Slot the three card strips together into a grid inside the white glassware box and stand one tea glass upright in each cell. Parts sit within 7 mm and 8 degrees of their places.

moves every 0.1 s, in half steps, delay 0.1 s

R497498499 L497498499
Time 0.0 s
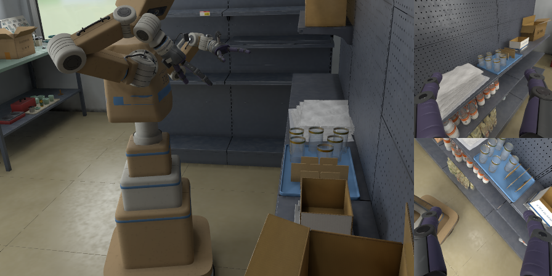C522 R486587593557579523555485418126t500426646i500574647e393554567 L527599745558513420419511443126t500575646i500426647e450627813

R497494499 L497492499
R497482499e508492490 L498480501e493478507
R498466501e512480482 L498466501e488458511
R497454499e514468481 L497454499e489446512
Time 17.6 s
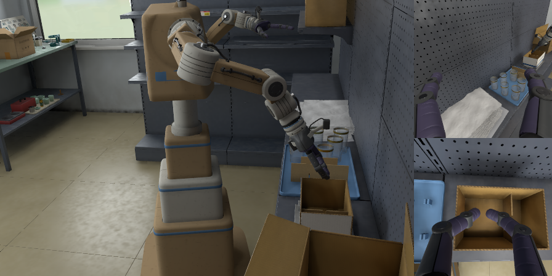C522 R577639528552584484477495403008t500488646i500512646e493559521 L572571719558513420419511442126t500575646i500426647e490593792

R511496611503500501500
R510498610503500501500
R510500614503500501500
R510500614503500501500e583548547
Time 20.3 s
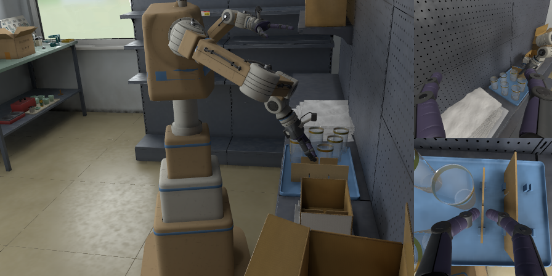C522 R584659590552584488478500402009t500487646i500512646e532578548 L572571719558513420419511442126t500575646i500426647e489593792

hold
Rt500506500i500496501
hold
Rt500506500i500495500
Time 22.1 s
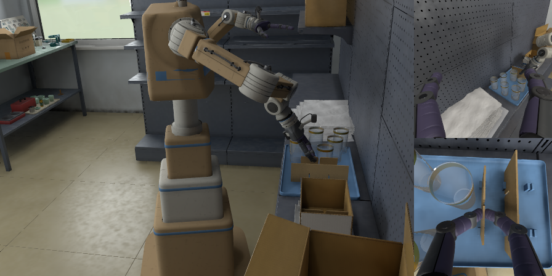C522 R584658589553584488479500402000t500494645i500507646e532578548 L572571719558513420419511442126t500575646i500426647e489593792

R498446501
R497422499e522454504
R499404496e529426507
R498400487500504500500e525406505
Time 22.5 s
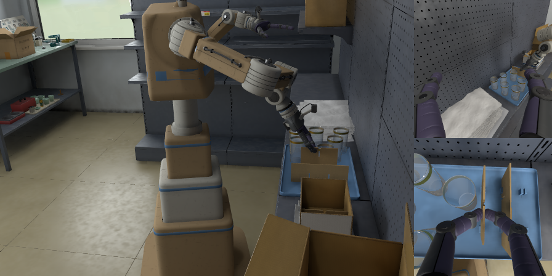C522 R584645590553584489479501402000t500494645i500507646e535568548 L572571719558513420419511442126t500575646i500426647e489593791

R492410464498508501500e508404490
R488430436497512502500e484416470
R483456415497516502500e465434459
R481478401498520501500e450452452
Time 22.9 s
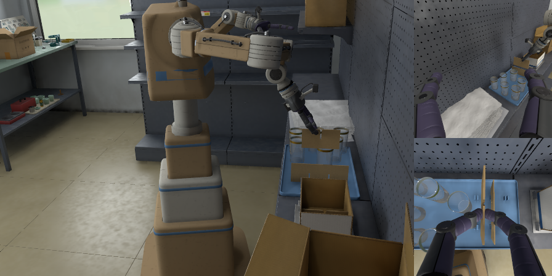C522 R582628580553584485473500404000t500494645i500507646e532550542 L572571719558513420419511443126t500575646i500426647e489593791

R480492397498520501500e443476449
R480496397498520501500e436494449
R480498400498518501500e436508452
R480498400498518501500e435510458
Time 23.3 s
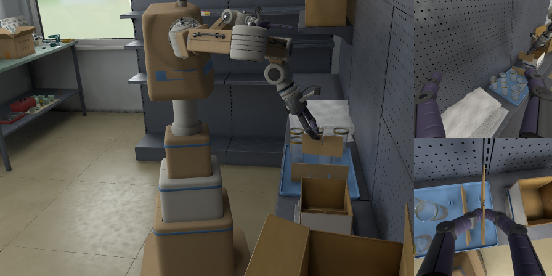C522 R578627558549584477460499409000t500494645i500507646e518548530 L572571719558513420419511443126t500575646i500426647e489593792

R483496400498518501500
R481498401497518499500
R481498401497520499500
R482498406496518501500
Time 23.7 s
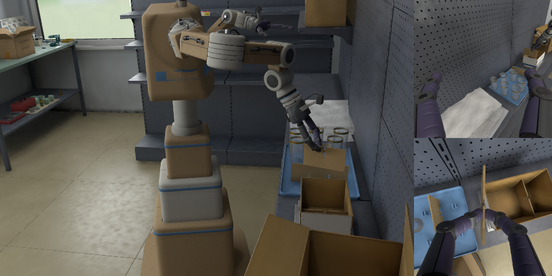C522 R574627536545584470448497415000t500494645i500507646e503551524 L572571719558513420419511443126t500575646i500426647e489593792

R484496424497514499500
R487496446498510501500
R494496473498506501500
hold
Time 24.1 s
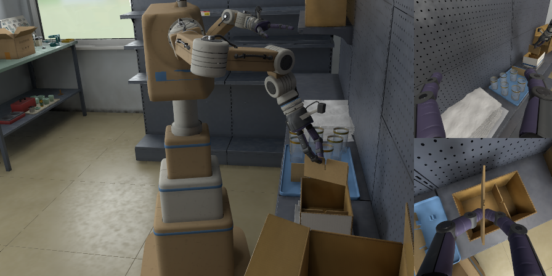C522 R571627522541584465440496420000t500494645i500507646e498552522 L572571719558513420419511442126t500575646i500426647e490593792

R498496501
R497496502499500498500
hold
hold
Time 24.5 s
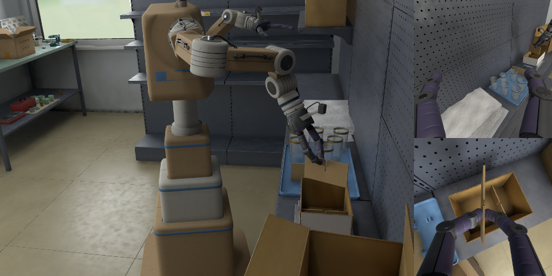C522 R571627521541584464440496420000t500494645i500507646e497553522 L572571719558513420419511442126t500575646i500426647e490593792

R499520503498502501500
R499542503497502502500
R498554501497492502500
R496556498498480501500
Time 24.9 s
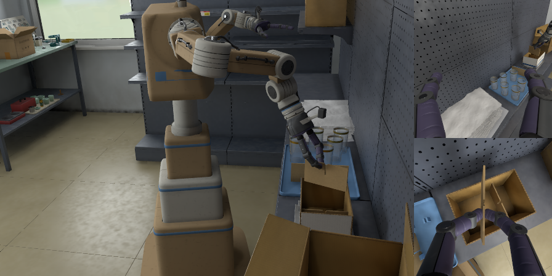C522 R572633521540584463439494421000t500494645i500507646e500554522 L572571719558513420419511442126t500575646i500426647e490593792

R491556494500470500500
R491554494502464499500
R493554493501460497500
R494554492501462497500
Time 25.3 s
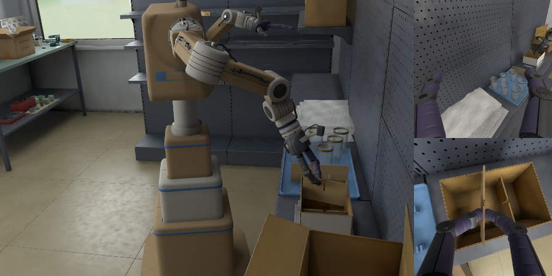C522 R571646521546584472458493410000t500494645i500507646e494557521 L572571719558513420419511442126t500575646i500426647e490593792

R495546493501470497500
R496536498501478497500
R496526501
R497514502
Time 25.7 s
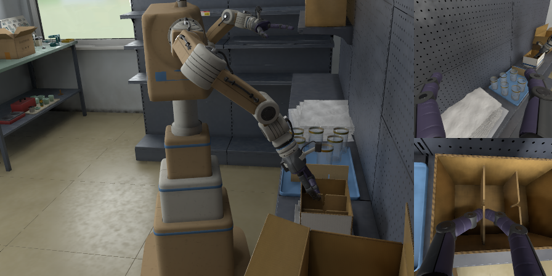C522 R570656520551584482476493403000t500494645i500507646e495559521 L572571719558513420419511442126t500575646i500426647e490593792

R498504501
hold
hold
hold
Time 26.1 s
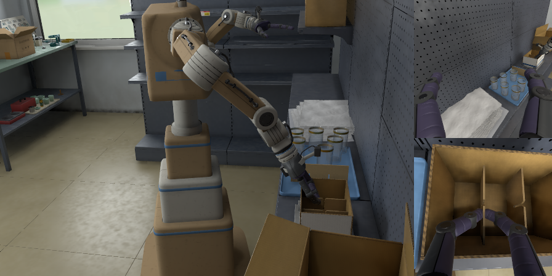C522 R570658520552584482477494403000t500494645i500507646e495559521 L572571719558513420419511442126t500575646i500426647e490593792

Rt500511495i500482491
Rt500500499i500499500
Rt500498500i500502500
Rt500496500i500504500
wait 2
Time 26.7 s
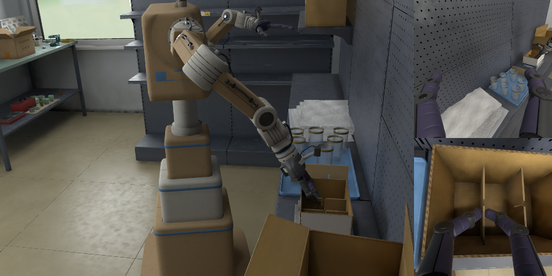C522 R570658520552584482477494403003t500490645i500510646e495559521 L572571719558513420419511442126t500575646i500426647e490593792

Rt500499500
Rt500499500i500501500
Rt500498500
hold
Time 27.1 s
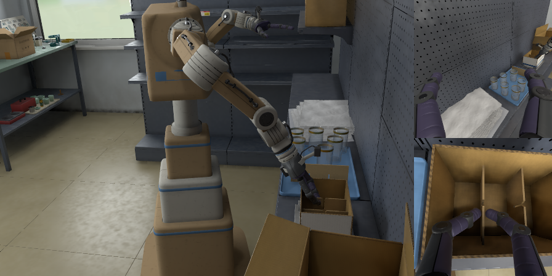C522 R570658520552584482477494403006t500489646i500512647e495559521 L572571719558513420419511442126t500575646i500426647e490593792

hold
R497496499
hold
hold
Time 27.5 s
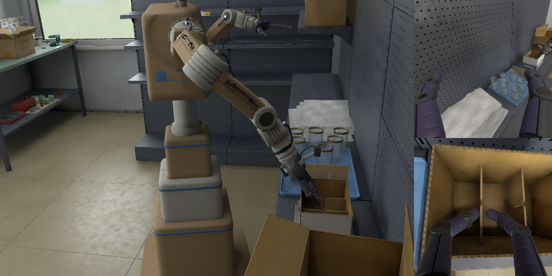C522 R570658519552584482477494403008t500487646i500512647e495559521 L572571719558513420419511442126t500575646i500426647e490593792

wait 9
R497498499
hold
R497496499
hold
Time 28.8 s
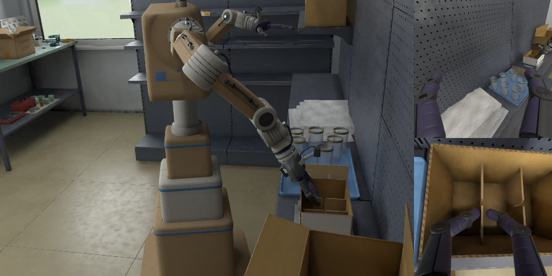C522 R570658519552584482477494403008t500487646i500512647e495559521 L572571719558513420419511442126t500575646i500426647e490593792

hold
hold
hold
hold
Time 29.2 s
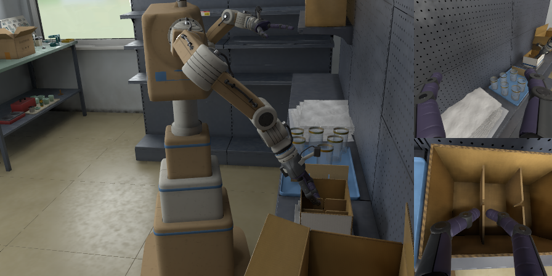C522 R570658519552584482477494403008t500487646i500512647e495559521 L572571719558513420419511442126t500575646i500426647e490593792

hold
hold
hold
hold
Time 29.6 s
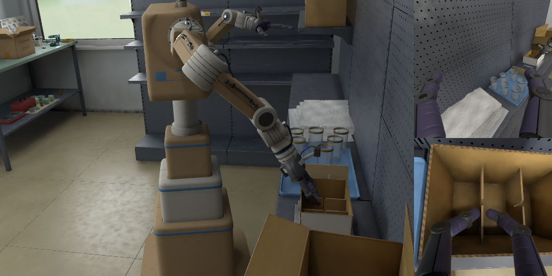C522 R570658519552584482477494403008t500487646i500512647e495559521 L572571719558513420419511442126t500575646i500426647e490593792

hold
hold
R498490501
R498482501
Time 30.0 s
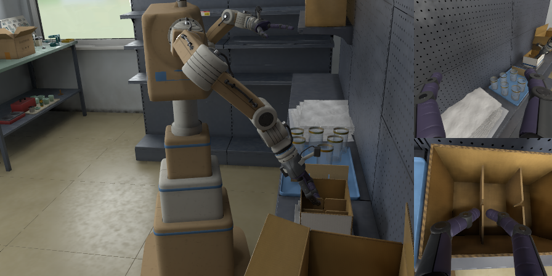C522 R570657519552584482477494403008t500487646i500512647e494559521 L572571719558513420419511442126t500575646i500426647e490593792

R497474499
R498466501
R499442503
R502422511
